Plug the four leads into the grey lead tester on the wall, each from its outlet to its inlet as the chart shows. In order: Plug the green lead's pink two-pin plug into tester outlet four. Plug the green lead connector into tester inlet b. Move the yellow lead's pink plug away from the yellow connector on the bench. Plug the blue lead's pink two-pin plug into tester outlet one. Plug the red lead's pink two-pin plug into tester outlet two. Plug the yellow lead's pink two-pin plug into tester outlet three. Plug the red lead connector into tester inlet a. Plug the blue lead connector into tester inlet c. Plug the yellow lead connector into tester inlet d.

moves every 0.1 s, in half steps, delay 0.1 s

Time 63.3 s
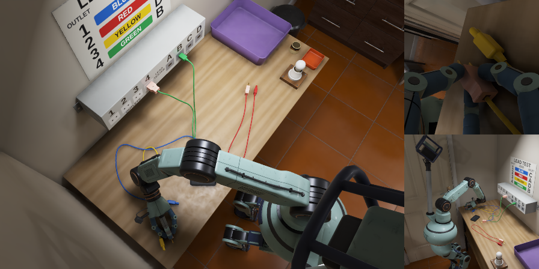C567 R482794269538549422478587544019t500482648i515508647m485509647e507692309

Rt500511495i489494494m511494494
Rt500512495i488493494m511494494
Rt500512495i488493494m512494494
Rt500513495i487493494m513493494
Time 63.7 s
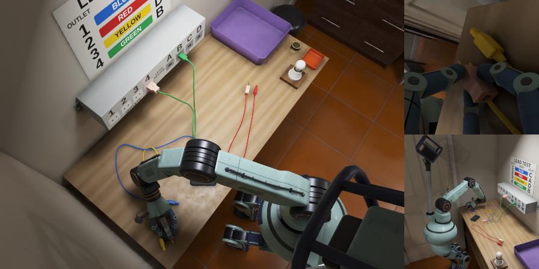C567 R482794269538549422478587544016t500484647i513507646m486508647e507692309

Ri486493493m514493493
Rt500514494i485492492m515492492
Rt500515493i484492491m516491491
Rt500516492i483491490m517491490
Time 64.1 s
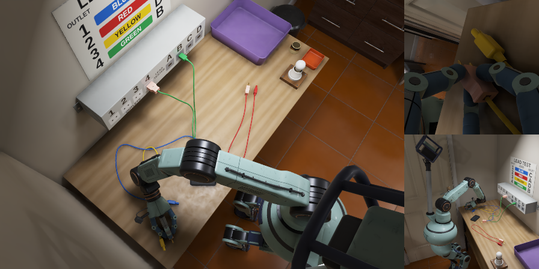C567 R482794269538549422478587544015t500484647i513506647m486507647e507692309

Rt500517492i482491489m518490489
Ri481490489m519490489
Rt500518491i480490488m520490488
Rt500519491i479489487m521489488
Rt500520490i478489486m522489486
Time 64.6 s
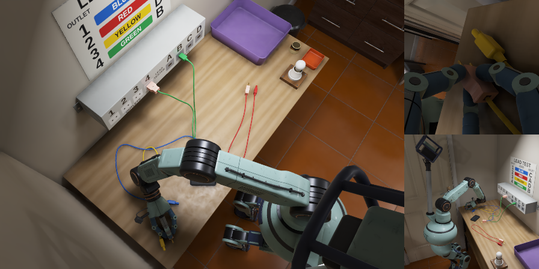C567 R482794269538549422478587544014t500484647i513506646m486507646e507692309

Rt500520489i477488485m522488485
R500498500t500521489i476487484m523488485
R500480500t500522488i475487483m524487484
R500458502502500502500i475487482m525488483
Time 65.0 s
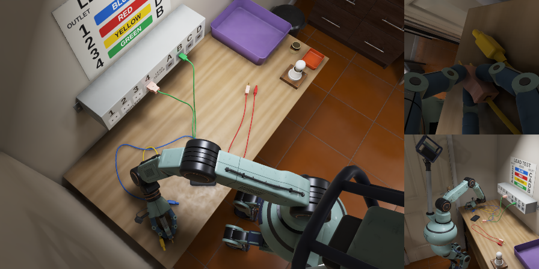C567 R482793269538549422478587544011t500487646i513505646m486506646e508691309

R501442506507506505500i474488482m526488483
R500436512517516508500i473490482m527490482
R498438528530528514500i473491482
R496444544538536518500i472491481m525497484
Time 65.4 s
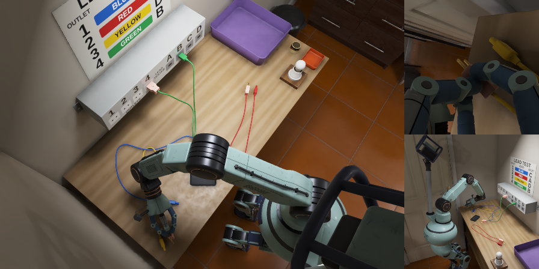C567 R481781271529558424478581554004t500506635i511501645m491492641e517672308

R496450554540540520500t500501501i474489481m519500490
R495454560541542522500i477491482m518499490
R497470546530530514500t500482514i501505503m496512508
R499488520513512506500t500479515i504505504m493507507
